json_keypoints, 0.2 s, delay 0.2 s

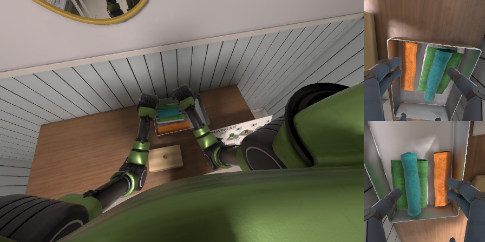R 545 -151 198, -3 1 -100, -100 9 3, 81, tips 0 -50 145, 12 48 146, -12 48 146. L 549 19 204, -2 0 -100, 100 -6 -2, 82, tips 0 50 145, 12 -49 147, -12 -49 147. Base. Camera 93 -20 963, 41 -13 -90, -31 -95 0
{"right": {"points": [548.2, -151.2, 317.8, 594.8, -155.0, 196.3, 494.2, -146.1, 199.4], "thumb": [0.0, -49.7, 145.3], "index": [11.5, 48.4, 146.3], "middle": [-11.5, 48.4, 146.3]}, "left": {"points": [551.4, 18.7, 323.9, 599.9, 15.7, 202.9, 498.4, 21.6, 204.9], "thumb": [0.0, 50.0, 145.4], "index": [11.5, -48.9, 146.9], "middle": [-11.5, -48.9, 146.6]}, "base": [0.0, 0.0, 0.000]}

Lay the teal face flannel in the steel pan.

{"right": {"points": [487.6, -124.5, 361.3, 546.6, -131.3, 244.2, 441.2, -119.4, 238.6], "thumb": [0.0, -51.9, 145.3], "index": [11.5, 50.6, 146.3], "middle": [-11.5, 51.2, 146.3]}, "left": {"points": [488.6, 74.5, 363.3, 548.6, 72.8, 246.5, 442.2, 76.0, 240.5], "thumb": [0.0, 52.5, 145.4], "index": [11.5, -50.6, 146.9], "middle": [-11.5, -51.0, 146.6]}, "base": [0.1, 0.1, 0.000]}
